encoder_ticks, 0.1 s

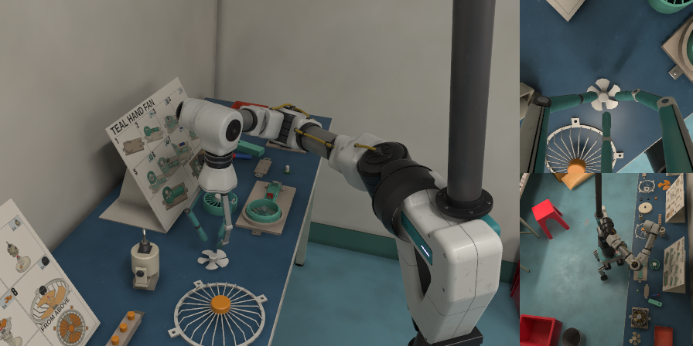R joints 72 72 -41 121 -90 110 55, 441 -308 61, 0 -1 -100, -99 17 0, 33, tips 0 -23 199, 20 11 199, -20 12 200. Torso joints 166. Base. Camera 547 600 760, -19 -85 -49, -98 17 8
2866,2866,1581,3427,1023,3304,2671,33,0,-23,199,20,11,199,-20,12,200,166,0,0,2048

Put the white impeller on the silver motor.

2879,2860,1553,3425,1013,3288,2676,34,0,-23,199,20,11,199,-20,12,200,166,0,0,2048
